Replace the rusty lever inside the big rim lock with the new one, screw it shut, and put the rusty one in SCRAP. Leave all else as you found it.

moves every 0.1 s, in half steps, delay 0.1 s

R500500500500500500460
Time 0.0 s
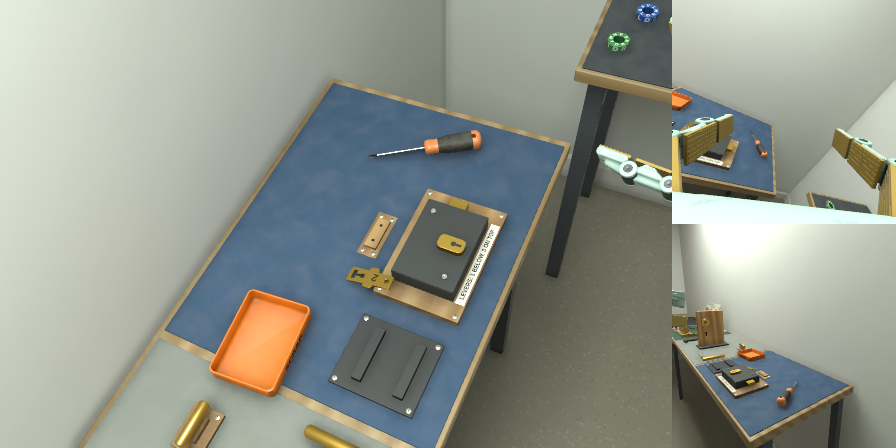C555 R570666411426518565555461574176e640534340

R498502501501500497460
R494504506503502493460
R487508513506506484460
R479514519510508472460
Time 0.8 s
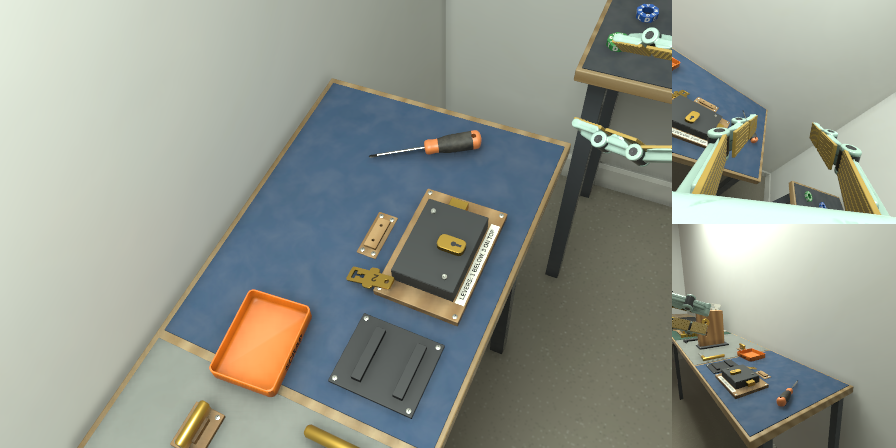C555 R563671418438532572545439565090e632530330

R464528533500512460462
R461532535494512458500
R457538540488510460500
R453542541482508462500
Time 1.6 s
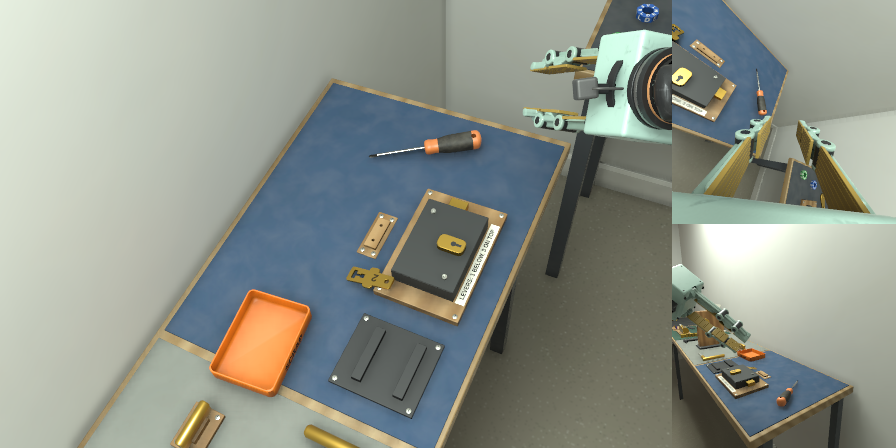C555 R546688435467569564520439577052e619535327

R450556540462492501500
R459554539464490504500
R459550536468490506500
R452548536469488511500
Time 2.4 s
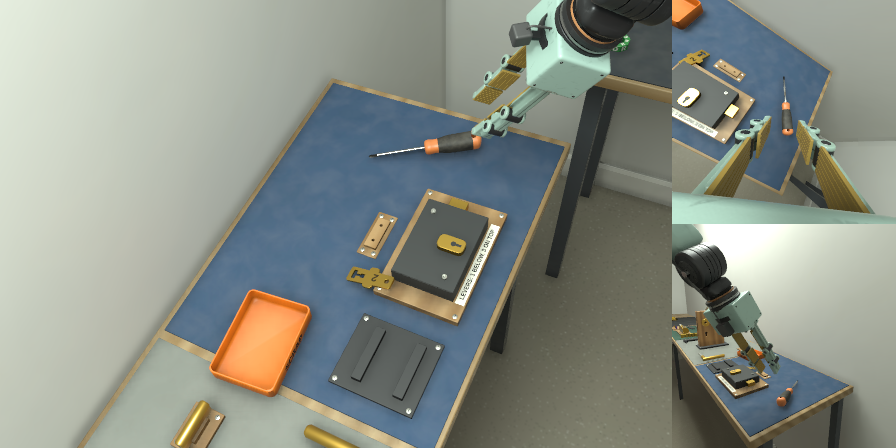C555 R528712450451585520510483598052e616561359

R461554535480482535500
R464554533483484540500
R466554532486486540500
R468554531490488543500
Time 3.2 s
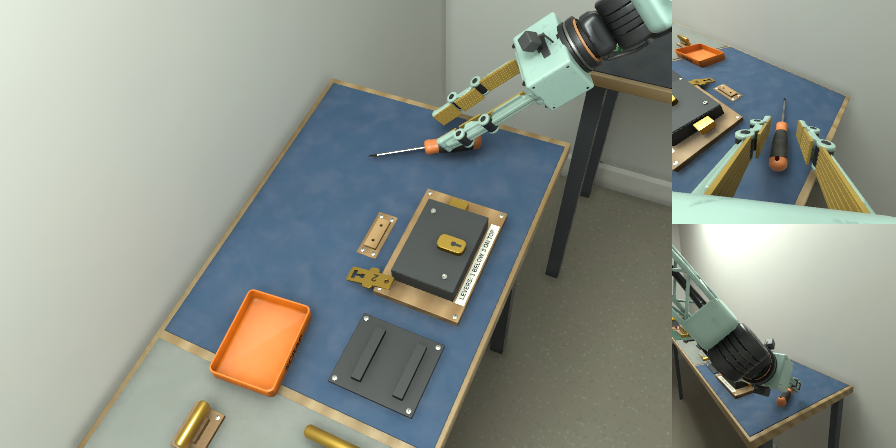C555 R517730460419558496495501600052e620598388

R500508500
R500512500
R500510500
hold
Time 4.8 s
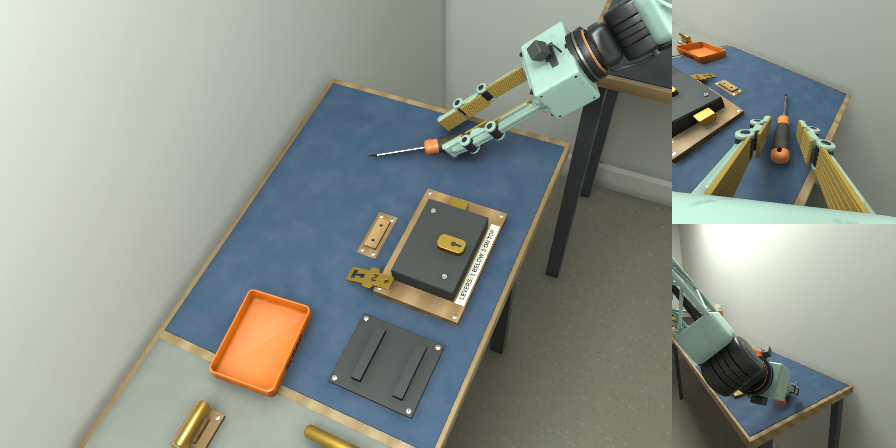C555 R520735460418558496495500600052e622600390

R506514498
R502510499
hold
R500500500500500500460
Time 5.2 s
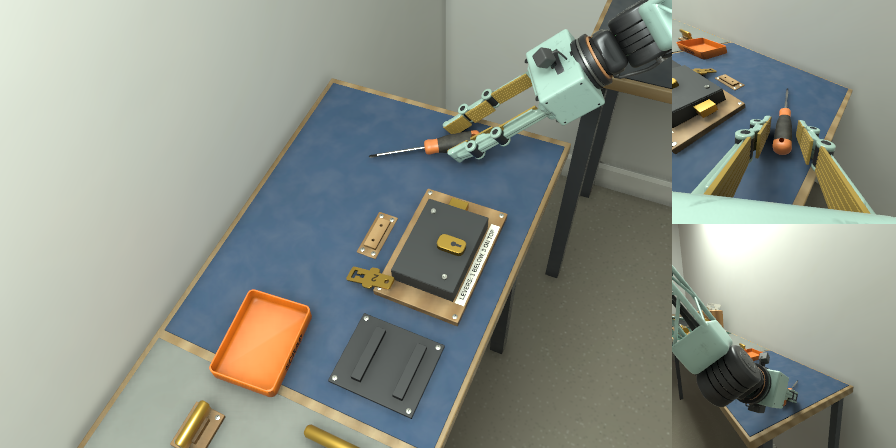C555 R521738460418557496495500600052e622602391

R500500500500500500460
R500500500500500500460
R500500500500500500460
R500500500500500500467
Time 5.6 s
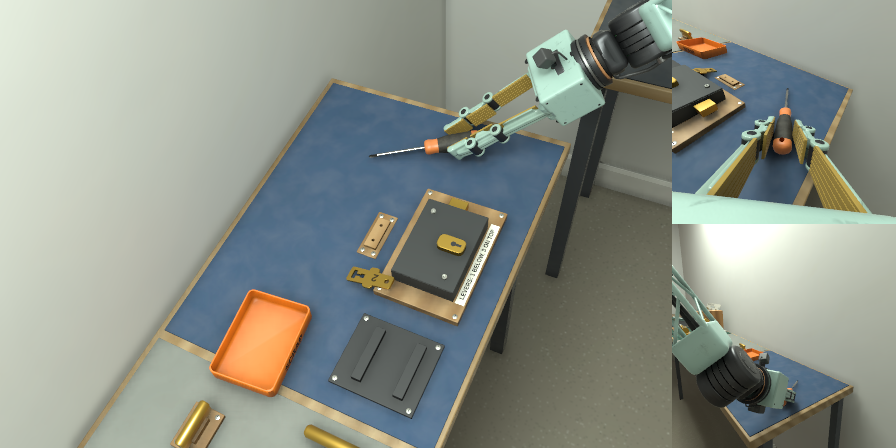C555 R521738460418557496495500600033e622602391

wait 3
R500494500
R501490497500502500500
R503484493500508500500
R506484487500516500500
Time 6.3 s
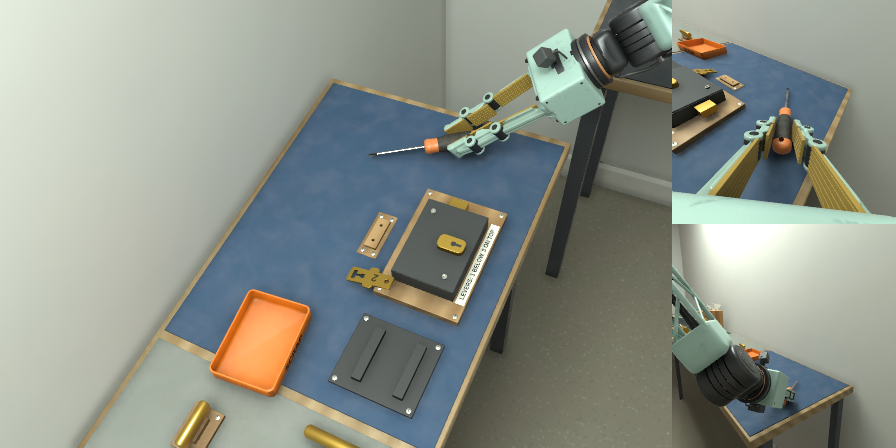C555 R522737459418557497496500600033e622599390

R510488479500524500500
R511494473500532500500
R513502472499532498500
R512508475501528497500
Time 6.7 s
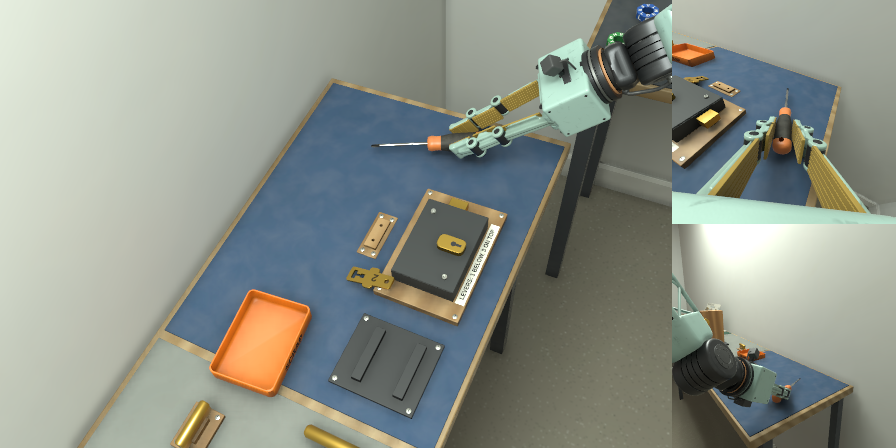C555 R523735455418556513516500599033e620589383

R508512480499520498500
R506514487499514498500
R504512495
R499508498499502498500
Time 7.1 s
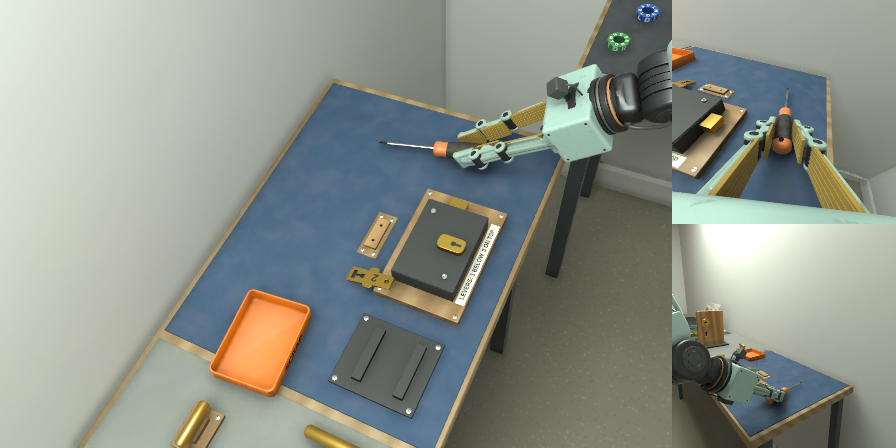C555 R525737452422557524529500596033e618586380

R500504500
hold
R500500500
hold
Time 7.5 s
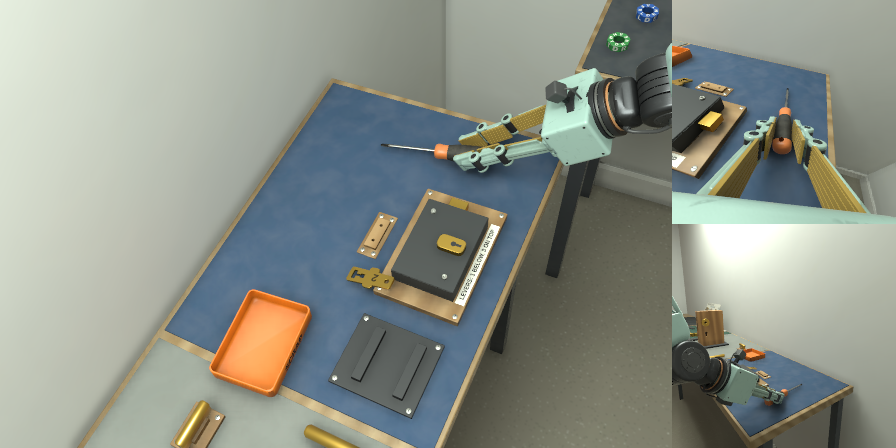C555 R525738452422558524530500596033e617586380

R500500500500500500519
hold
hold
hold
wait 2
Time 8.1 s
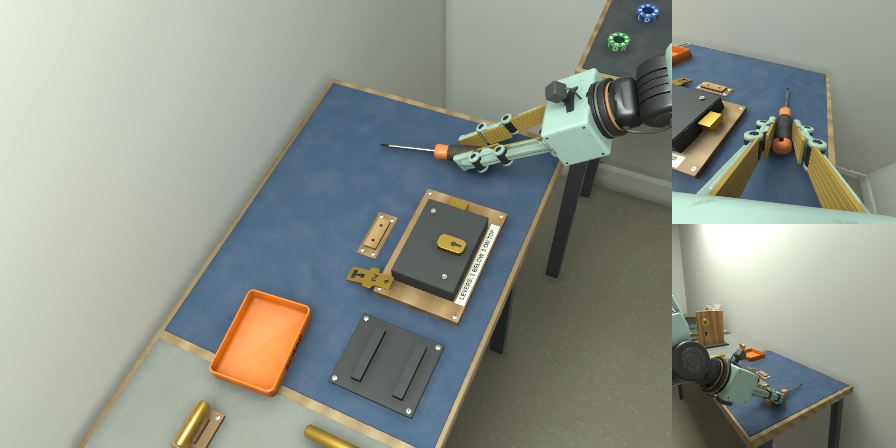C555 R525738452422558524530500596039e617586380

hold
hold
R500500500501500502504
R500498500501500504500
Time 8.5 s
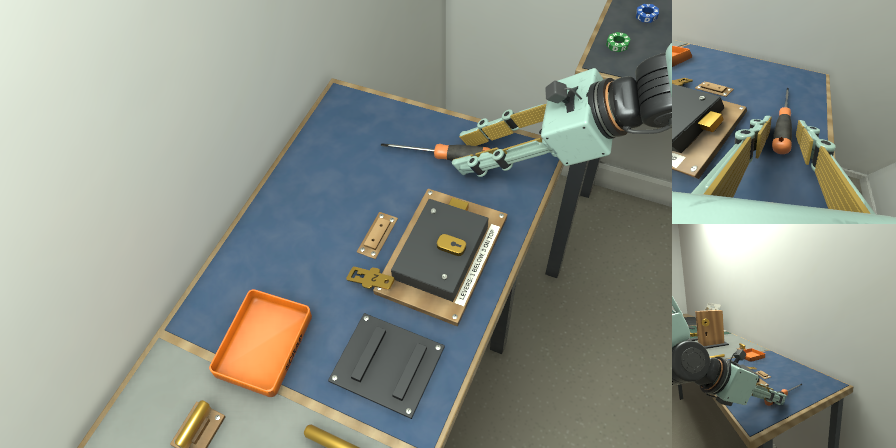C555 R525738452422558524530500596055e617586380

R502494499501500509500
R503488498505500518500
R505482497508500526500
R507478500510500534500
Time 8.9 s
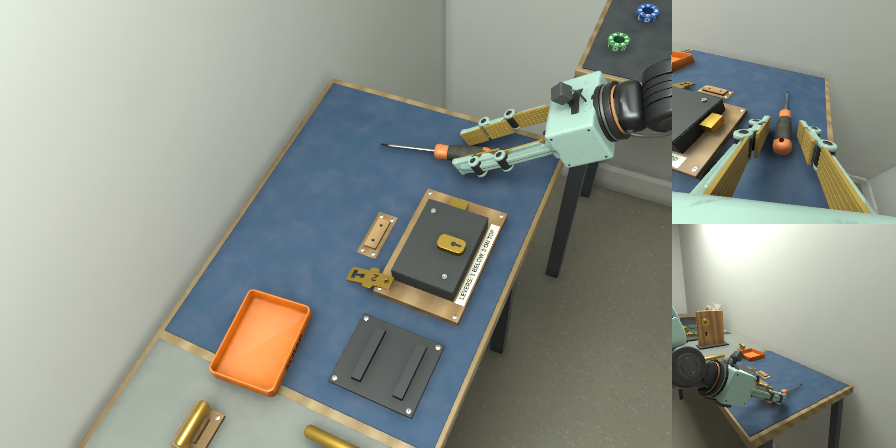C555 R526736451418550526530500595056e619589383

R509474499511500538500
R509474499512498540500
R509476499512498540500
R510486501510500537500
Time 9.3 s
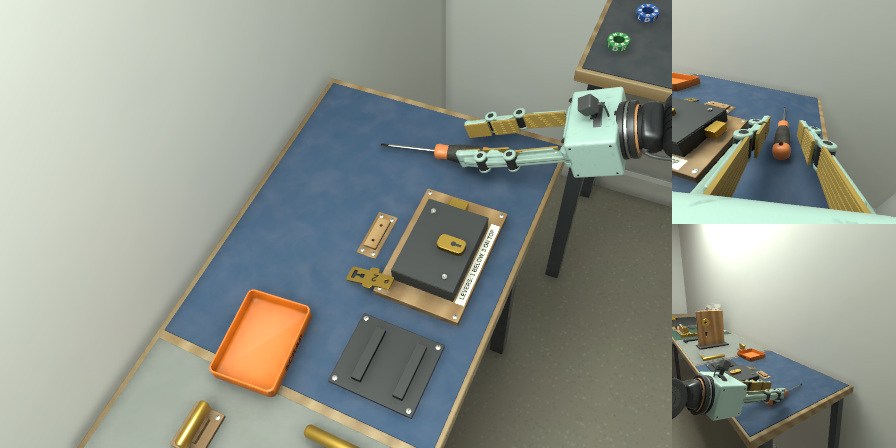C555 R527731451408527529530500595056e622599389

R507496500508500531500
R503502498506498520500
R502506499503498512500
R500504500
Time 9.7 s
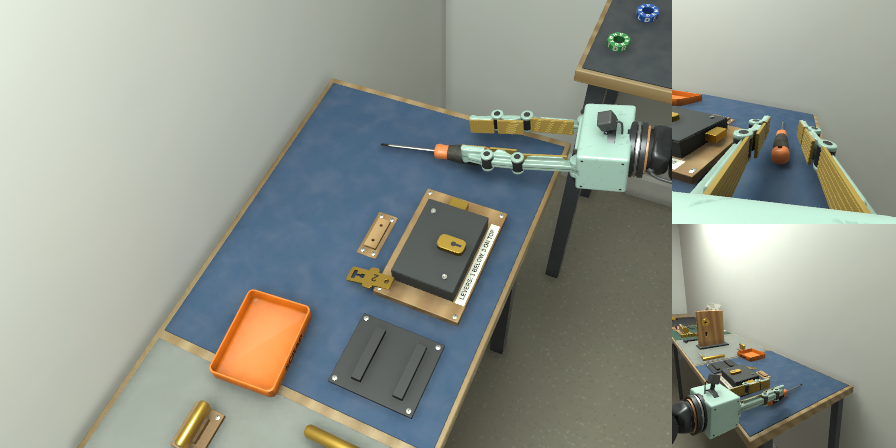C555 R528730451405511530530500595056e622609394

hold
hold
hold
hold
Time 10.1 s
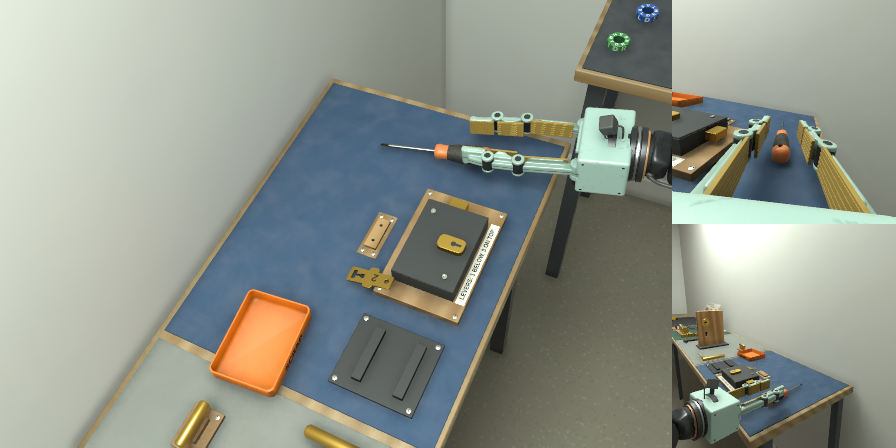C555 R528731451405509529530500596056e622610394

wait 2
R497506499
R494512502
R489524502500502500500
R489530502
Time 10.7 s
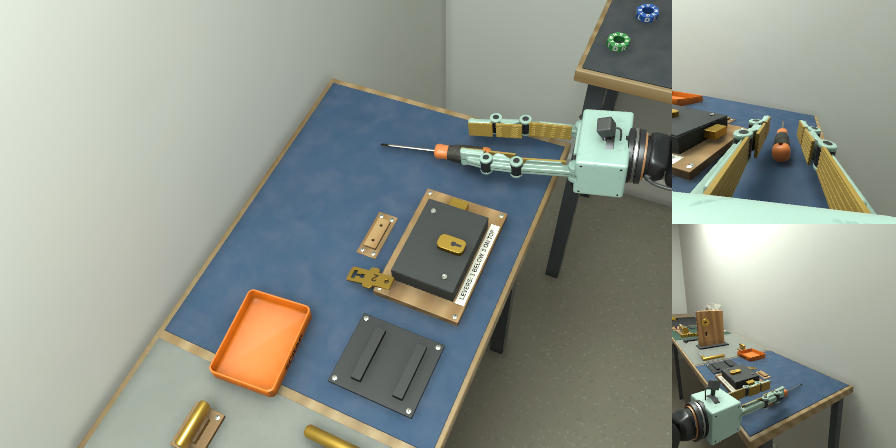C555 R527733451405509530530500595056e621612395

R493536500
R498532501
R500522500
R500512500
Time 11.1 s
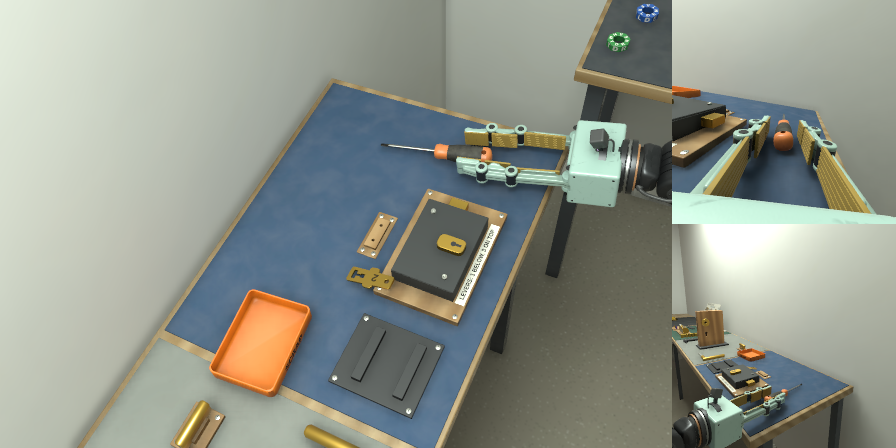C555 R526739451405509530530500595056e620618396

hold
hold
R500500500500500500460
R500500500500500500460
R500500500500500500460
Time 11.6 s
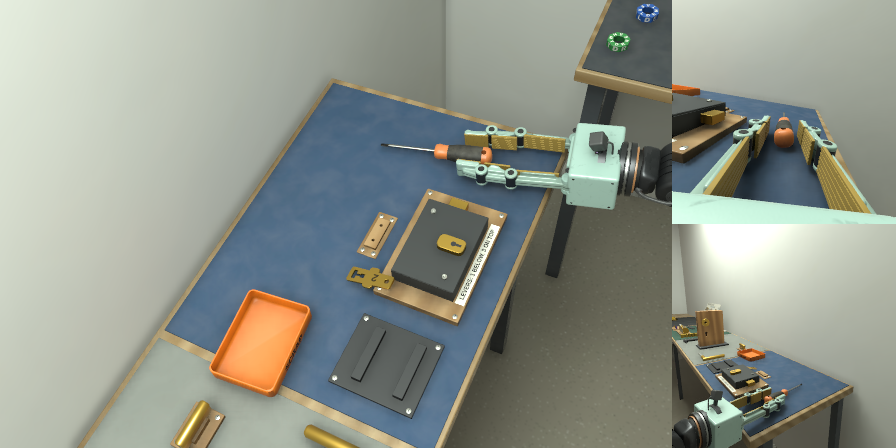C555 R526740451405509530530500595056e619619396

R500500500500500500460
R500500500500500500460
hold
hold
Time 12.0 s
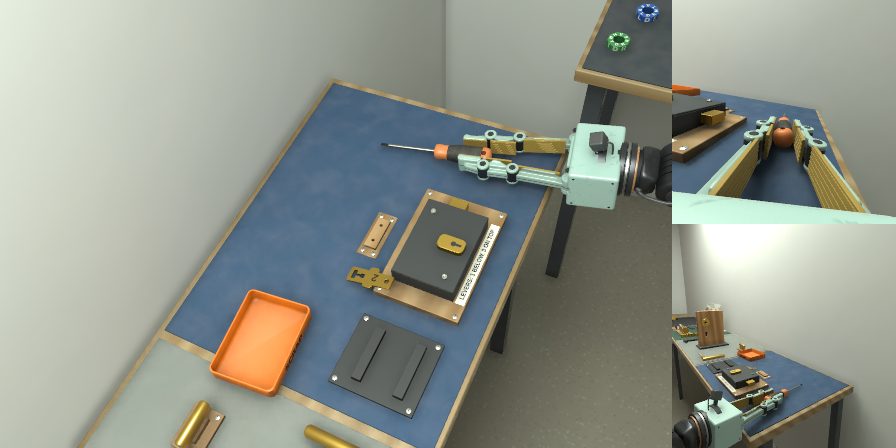C555 R526740451405509530530500595033e619619396

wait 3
R500496500
R501488502501500497500
R502476503501498494500
R506466506502494489500
R510454508503490483500
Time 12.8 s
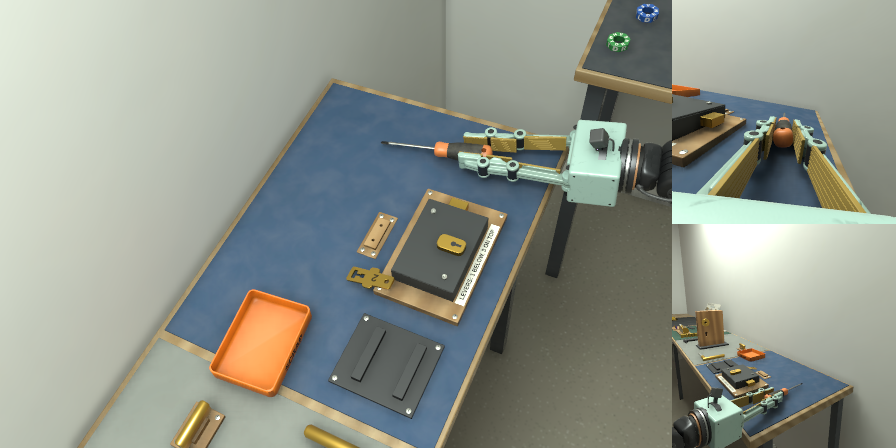C555 R527737451405511530530499595033e621613395

R514446510503486476500
R514442515505484471500
R514440517506482465500
R511440517506480462500
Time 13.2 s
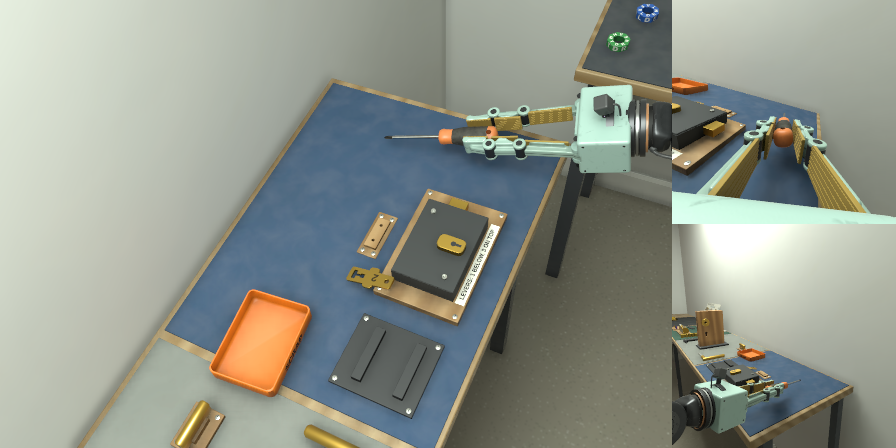C555 R529726454406525521520492598033e628595390

R509442513508480461500
R504444514509482463500
R502444513509482463500
R496446512507482464500
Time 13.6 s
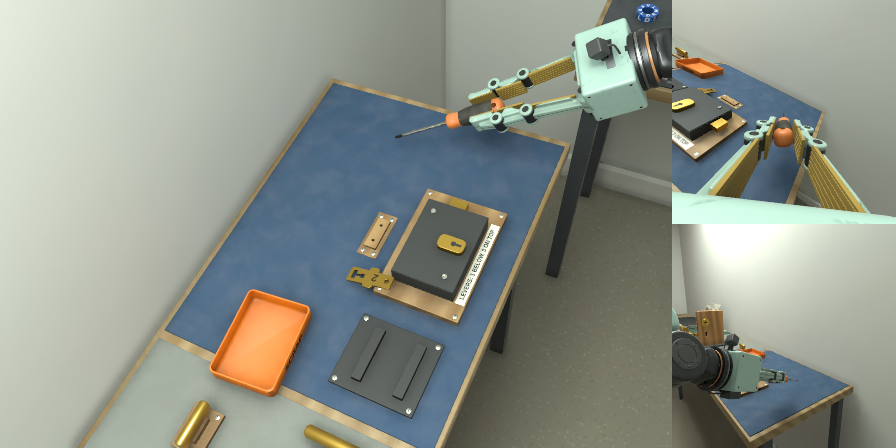C555 R531715457413549510502484599033e631578381

R494448509507482464500
R490452507509482466500
R486452504510482465500
R483456504509482463500
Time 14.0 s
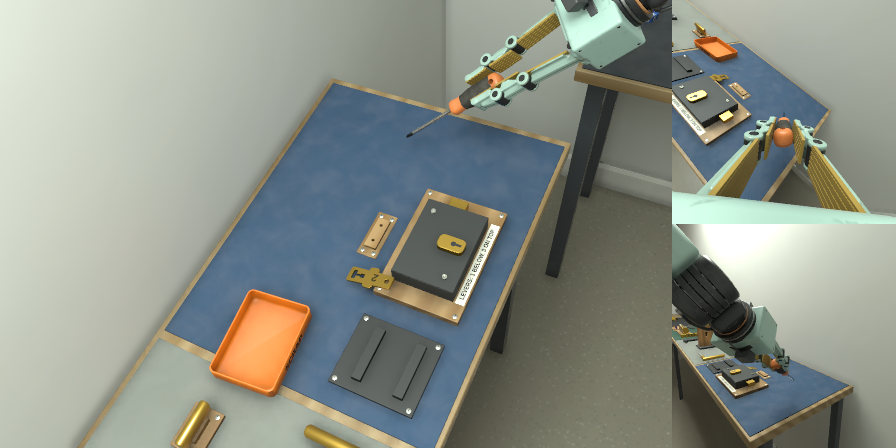C555 R530704459427569501484481597033e627570373

R481458503507482464500
R478460500509482466500
R476466497509482466500
R473470492509480466500
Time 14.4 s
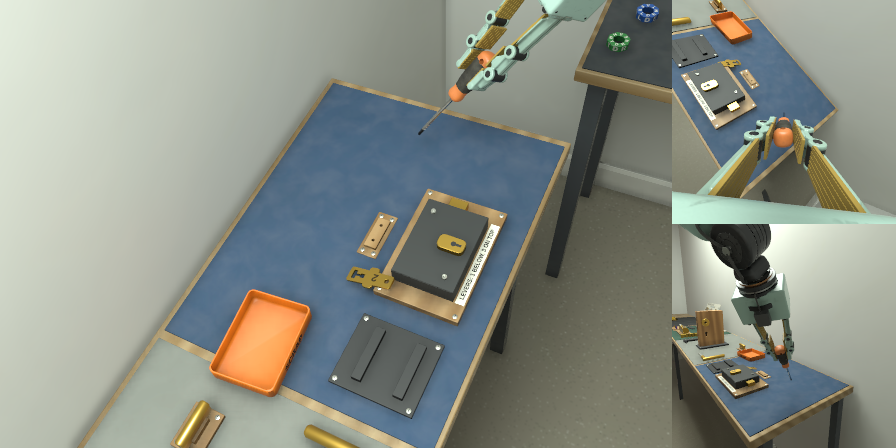C555 R526695459448585497466483593033e619569369

R473474492507480464500
R472476490507480464500
R470480487507482464500
R470484484509482466500
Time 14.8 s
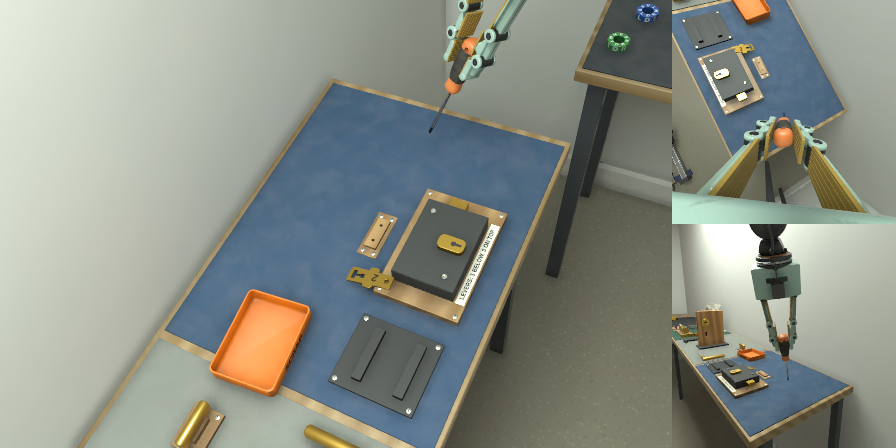C555 R521689459471596496450489586033e606577367

R472488483507482467500
R476492485505484471500
R480498487503486476500
R487502487502490484500
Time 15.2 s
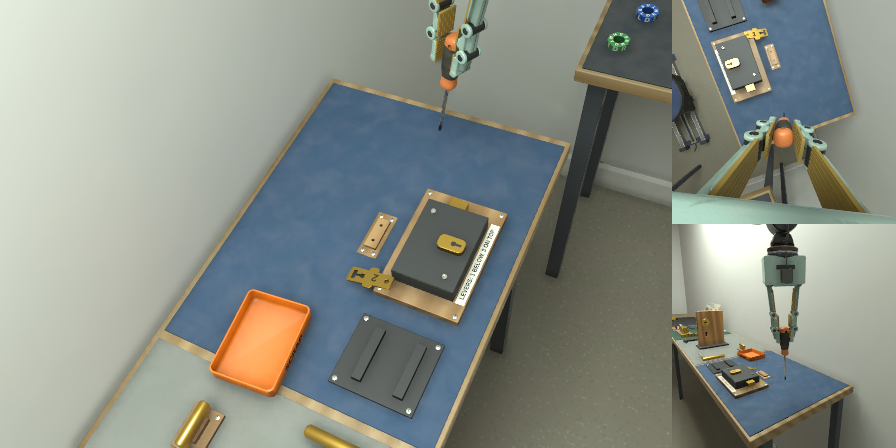C555 R515685456493600499439497580033e593588365

R492502491501494490500
hold
hold
R501502497
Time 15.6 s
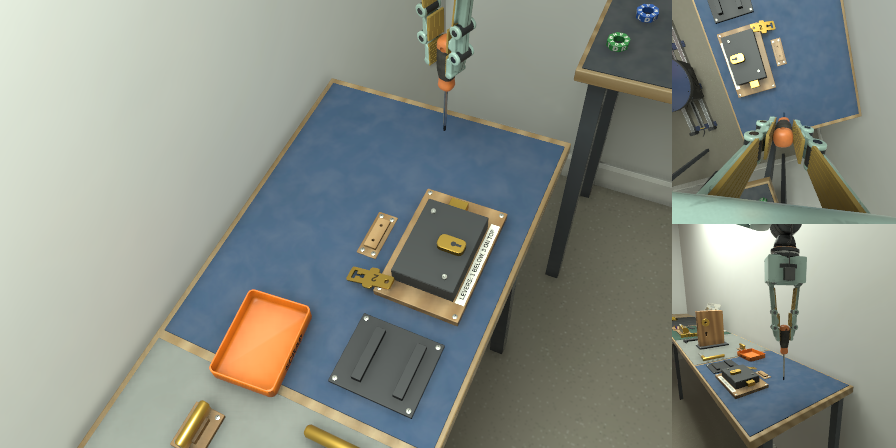C555 R514685455500600500437500577033e589591365

hold
hold
hold
R498500487500498500500
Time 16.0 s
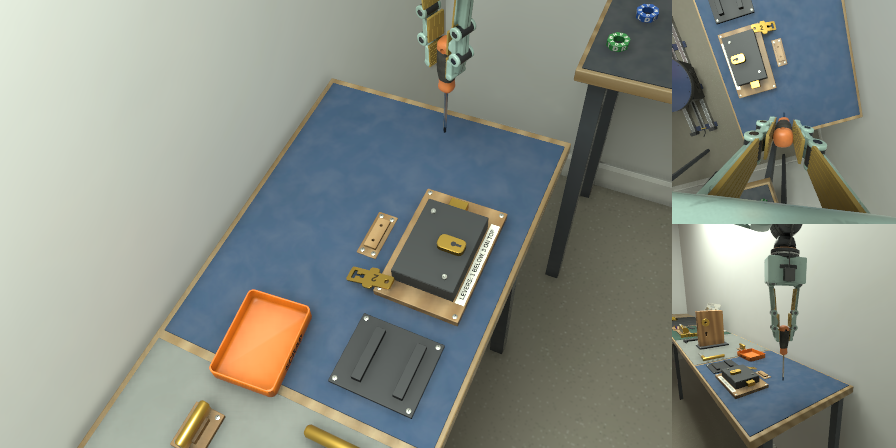C555 R514685455499600499436500577033e590591365

R495500470500494500500
R489498440502488499500
R483498416502484499500
R481496395499482498500
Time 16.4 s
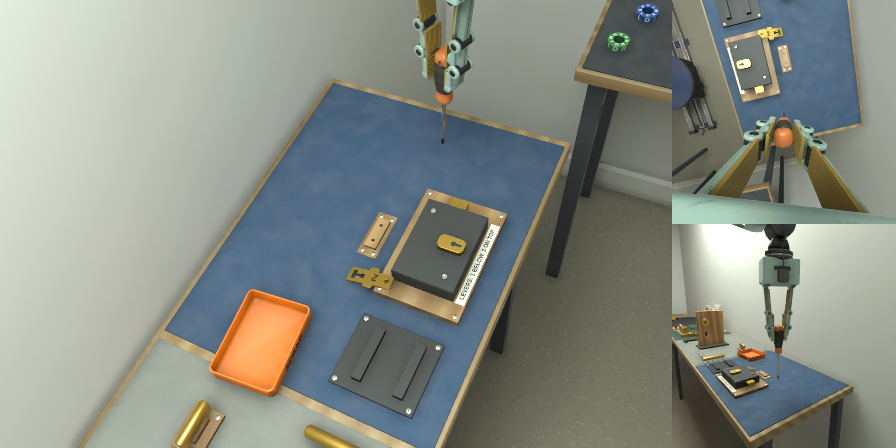C555 R512686444499600500431499572033e590581357

R480496389499480498500
R480498393497480499500
R482498404497482499500
R485498431496488501500
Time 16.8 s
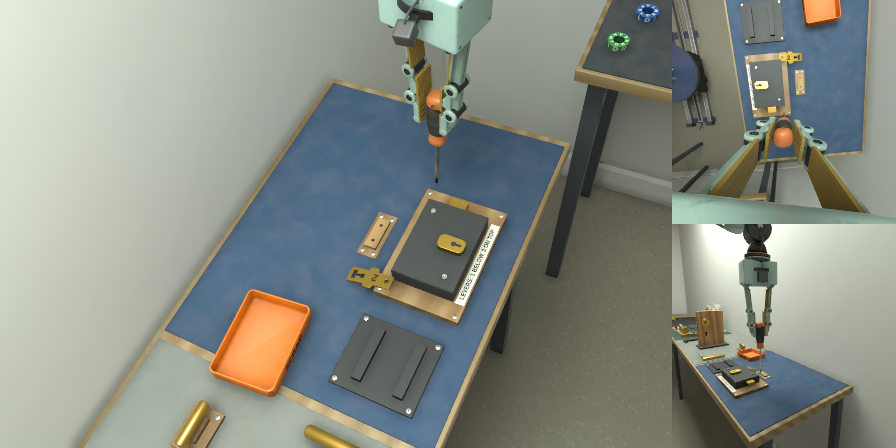C555 R507685423499600501422499562033e589566343

R492500455494492499500
R497508481
R499518496
R499516503
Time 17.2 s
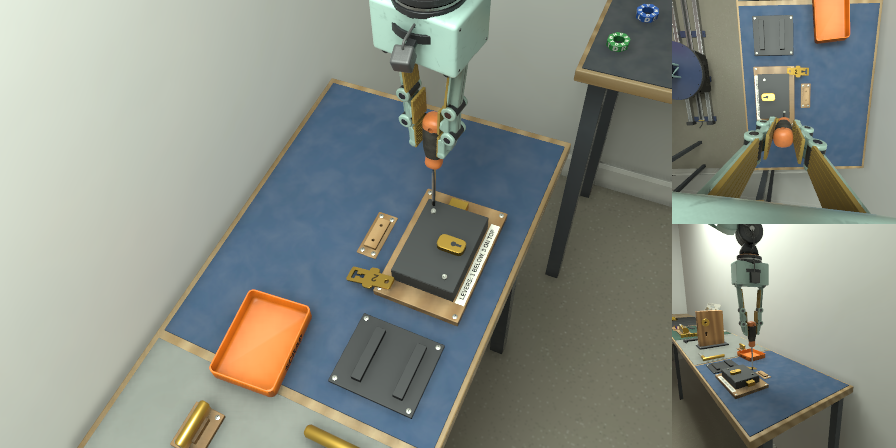C555 R506687417500600499419500559033e588565341

hold
hold
hold
hold
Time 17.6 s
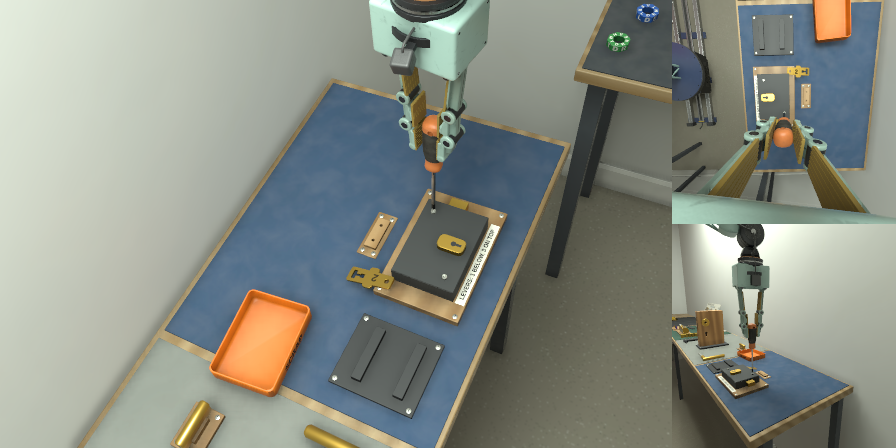C555 R506688417500600499419501559033e588566341

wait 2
R500502500
hold
R500506500
R500508500
R499510503
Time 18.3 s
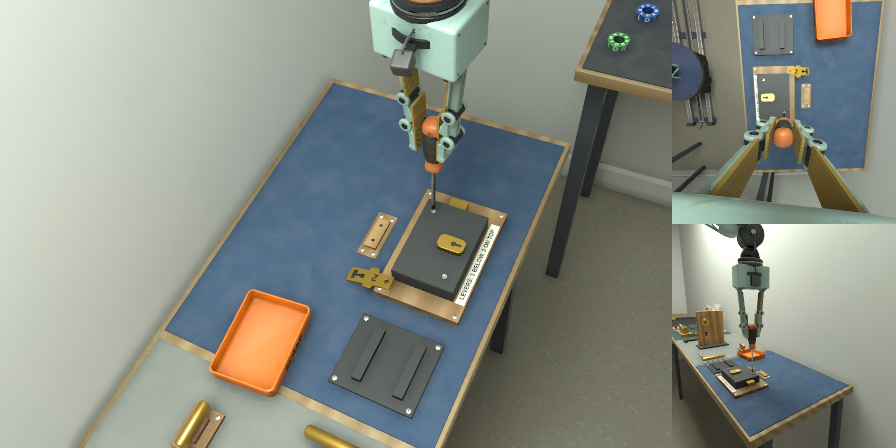C555 R506689417500600499419501559033e588566342

R498510501
R500508500
hold
hold
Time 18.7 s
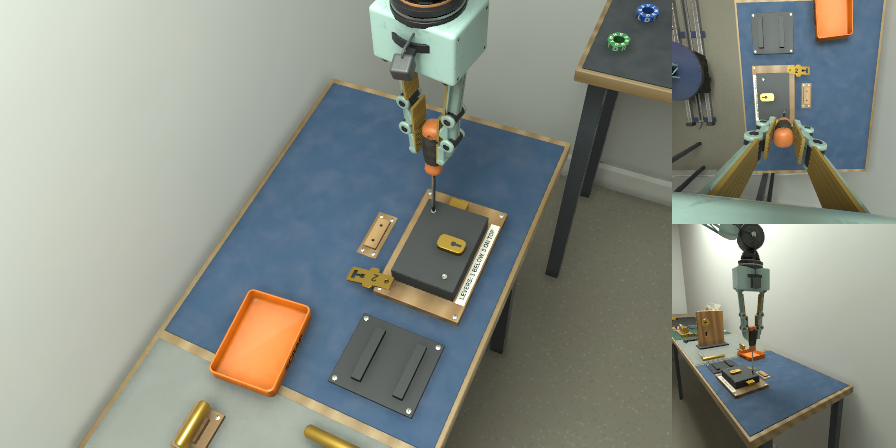C555 R506690417500600499419500559033e588566342

hold
R500506500500466500500
R500506500500430500500
R500504500500414500500
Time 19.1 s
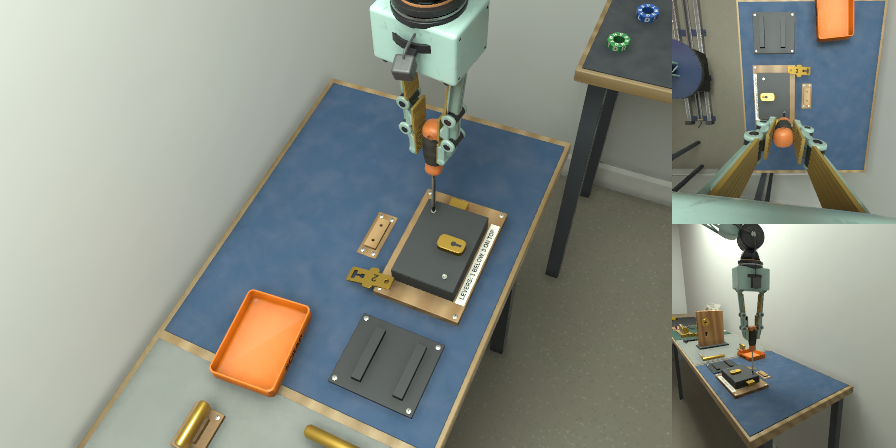C555 R506690417500600499411500546033e588566342

R500504500500414500500
R500504500500412500500
R500504500500412500500
R500504500500412500500
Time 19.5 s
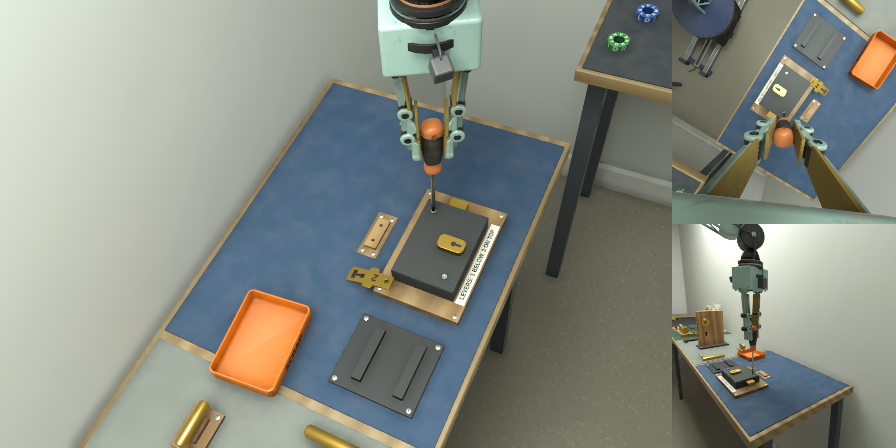C555 R506690417500600499401500485033e587567342

R499502498500412500500
R499502498500412500500
R499502498500412500500
R500502500500414500500
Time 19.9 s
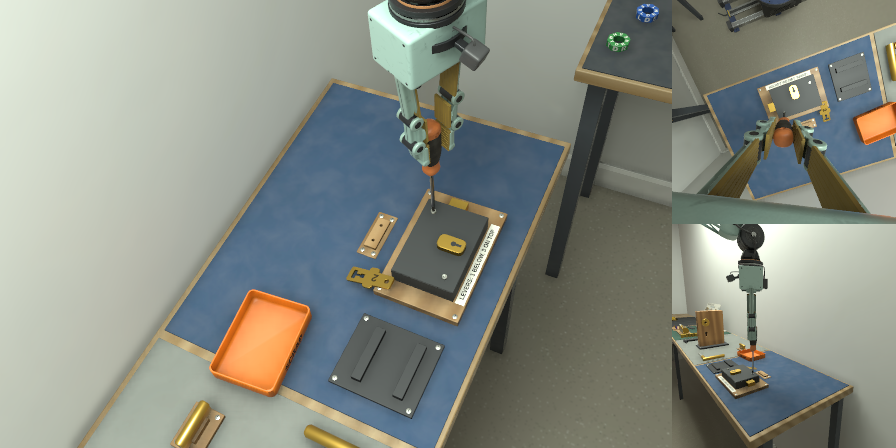C555 R506690417501600500429501430033e587567341

R500502500500414500500
R500502500500414500500
R500502500500414500500
R500502500498414501500
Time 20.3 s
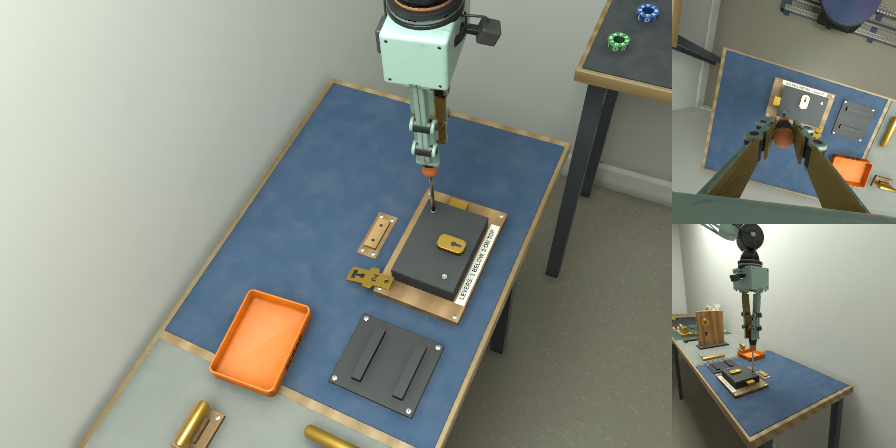C555 R506690417501600501483501401033e587566341

R501502502499414498500
R500502500499412498500
R500502500500414500500
R500502500499414498500
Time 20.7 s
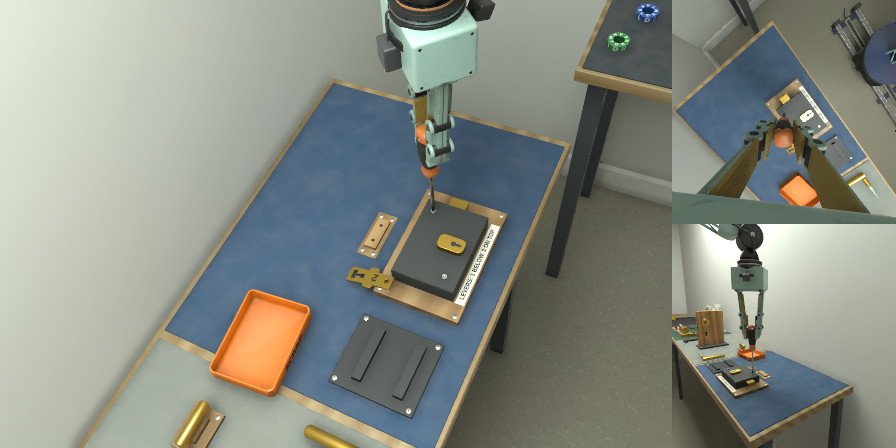C555 R506690417501600501544501410033e587566341

R500502500500414500500
R502502499500412500500
R500502500500414500500
R501502502499416498500
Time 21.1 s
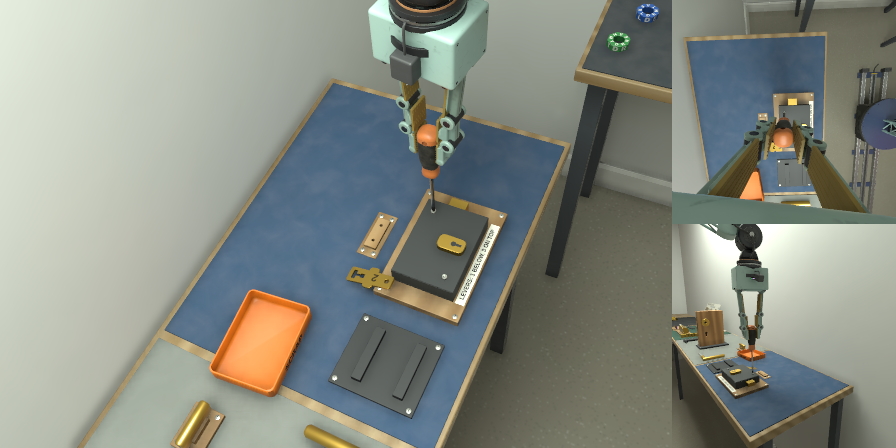C555 R506690417500600502588501453033e588565340

R500502500499416498500
R500502500500418500500
R502502499500418500500
R500502500499418498500
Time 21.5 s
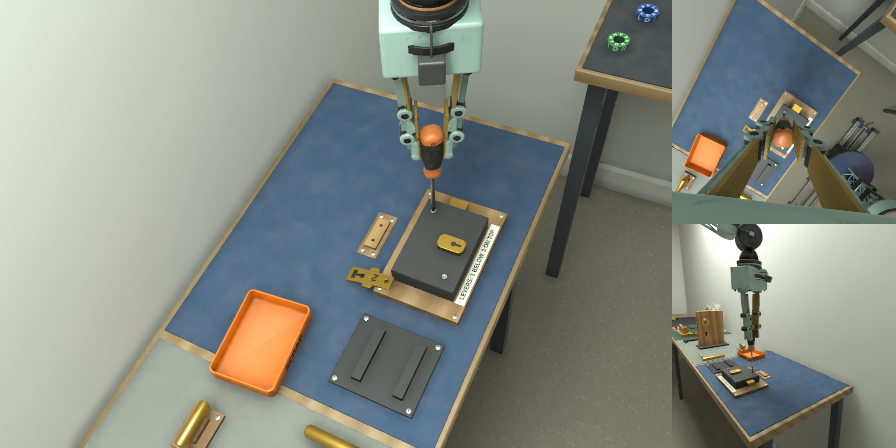C555 R506690417499600501599501511033e588565341

R500502500499418498500
R500502500502442499500
R500502500502474499500
hold
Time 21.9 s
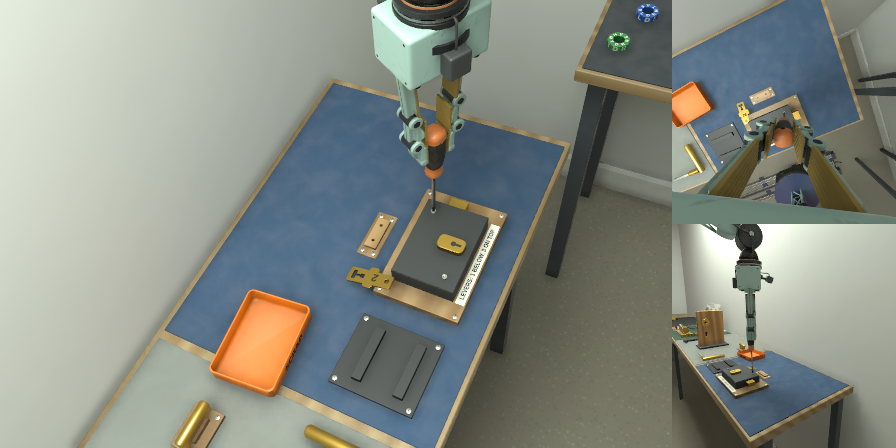C555 R506690417499600501583501556033e588565341

R498502501499500498500
hold
hold
R500496500500512500500
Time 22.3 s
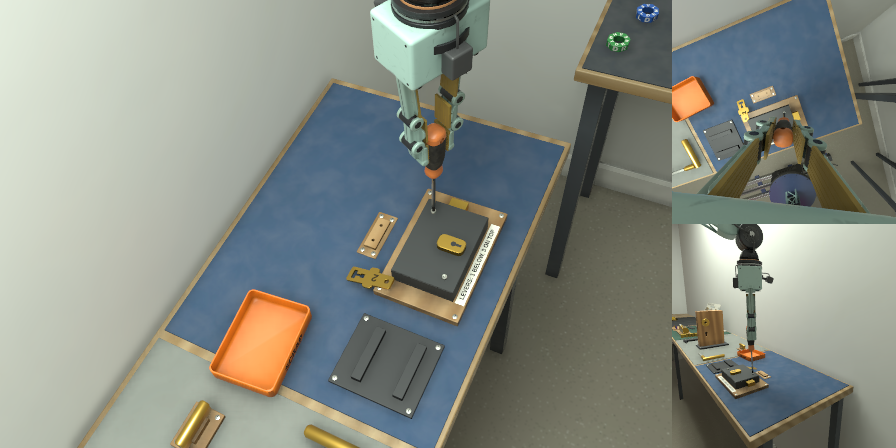C555 R506690417499600500582501557033e588565341

R500488500500528500500
R500486500500548500500
R502492499500568500500
R500500500500580500500
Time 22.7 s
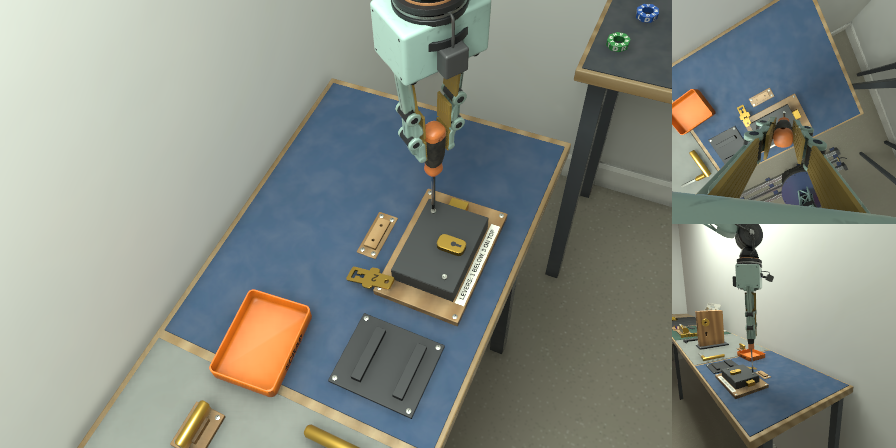C555 R506688417499600501594501535033e588564340

R500500500500582500500
R500498500500582500500
R500500500500582500500
R500500500500582500500
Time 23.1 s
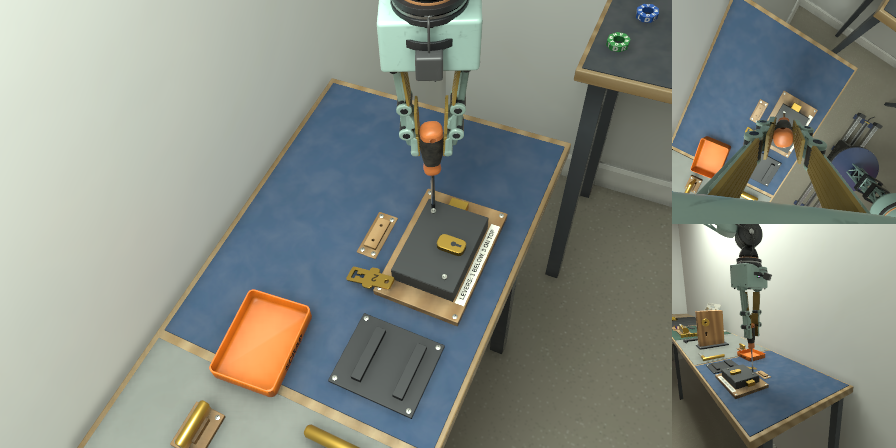C555 R506688417499600501597501476033e588564340

R500500500499582498500
R500500500499582498500
R500500500500584500500
R500500500500586500500
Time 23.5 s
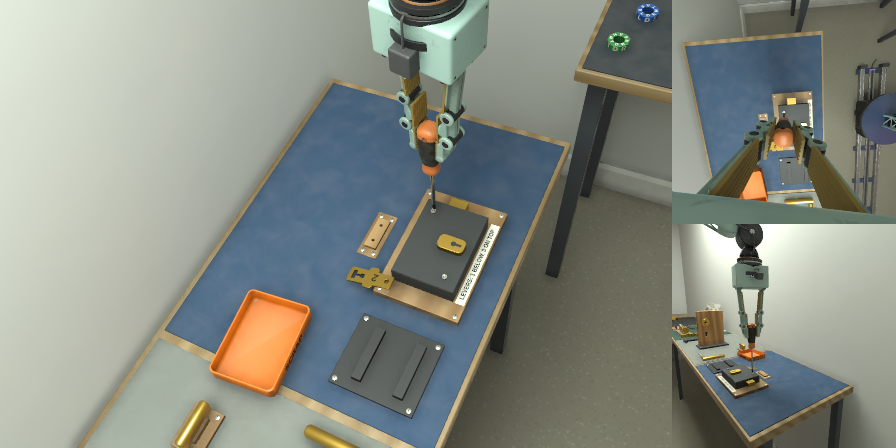C555 R506688417501600501567500426033e588565341

R500498500500586500500
R498500501500586500500
R500498500500586500500
R500498500500586500500
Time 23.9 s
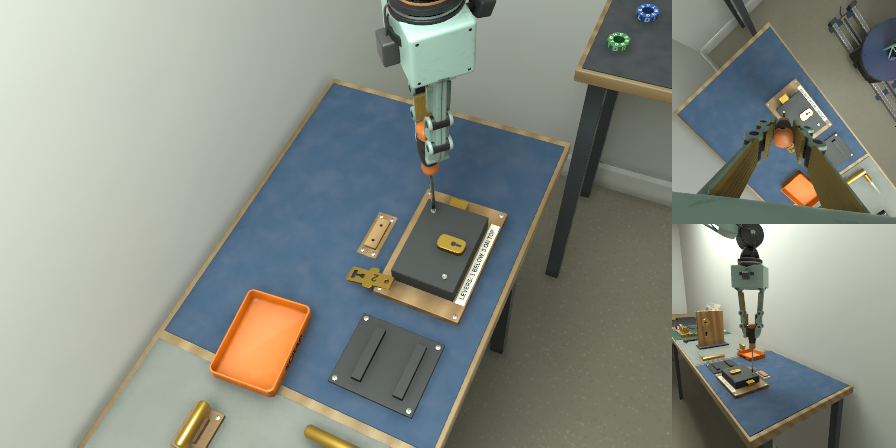C555 R506688417501600500511500401033e587566341

R500500500500586500500
R500500500500586500500
R502500499500588500500
R502500499500588500500
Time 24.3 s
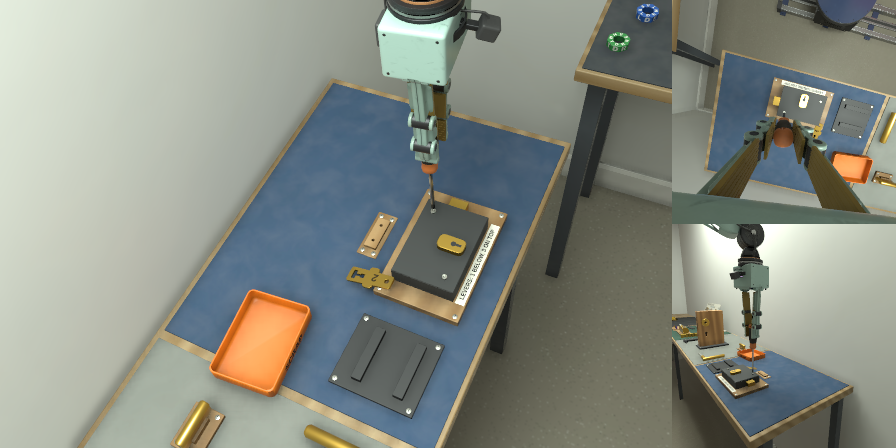C555 R506688417501600500451500413033e587566341

R500500500500588500500
R500498500500586500500
R500500500500586500500
R500500500500586500500
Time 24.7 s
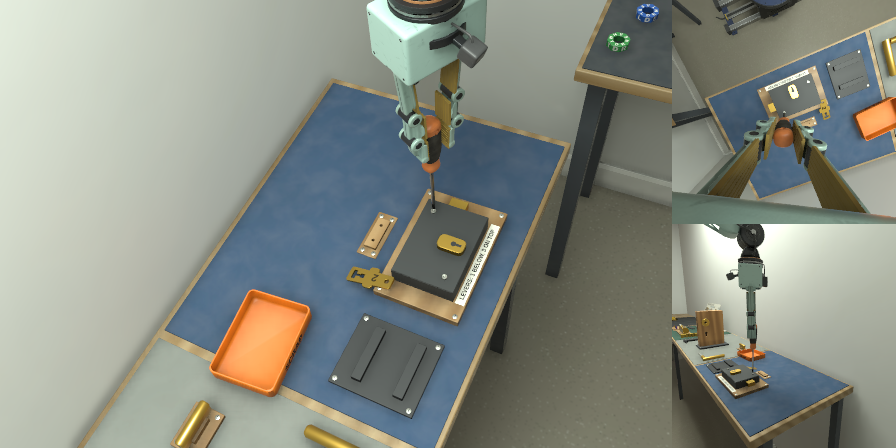C555 R506688417501600499409501459033e587566341

R500500500498586501500
R500500500498588501500
R500500500500588500500
R500500500500586500500
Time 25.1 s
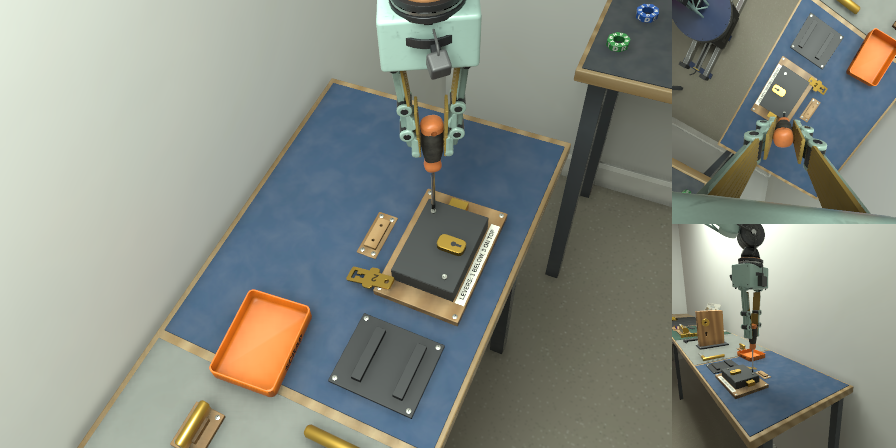C555 R506688417500600499402500521033e588566342

R500498500500586500500
R500498500500586500500
R500500500500588500500
R500502500500574500500
